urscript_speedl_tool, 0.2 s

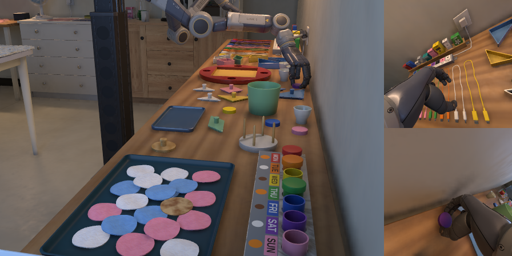R 400 369 1478, 0 100 0, 45 0 -89, 38, tips 15 19 125, 24 72 126, 6 72 125, -10 41 66, -21 39 60. L 224 242 2195, 0 100 0, -99 0 -13, 49, tips 15 -15 124, 24 -79 125, 6 -79 125, -10 -40 66, -21 -39 60. Base. Camera 384, 0 35 94, 100 1 0

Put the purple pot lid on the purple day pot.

speedl(in_tool([-0.004, -0.001, -0.022, 0.00, 0.00, -0.02]), a=5) # right
rq_move(194) # right
set_thumb([0.002, 0.005, -0.004]) # right
set_index([0.001, 0.006, -0.002]) # right
set_middle([0.003, 0.006, 0.000]) # right
set_ring([0.000, 0.000, 0.000]) # right
set_little([0.000, 0.000, 0.000]) # right
speedl(in_tool([0.000, 0.000, 0.000, 0.00, 0.00, 0.00]), a=5) # left
rq_move(126) # left
set_thumb([0.000, 0.000, 0.000]) # left
set_index([0.000, 0.000, 0.000]) # left
set_middle([0.000, 0.000, 0.000]) # left
set_ring([0.000, 0.000, 0.000]) # left
set_little([0.000, 0.000, 0.000]) # left
set_base([0.000, 0.000, 0.00])
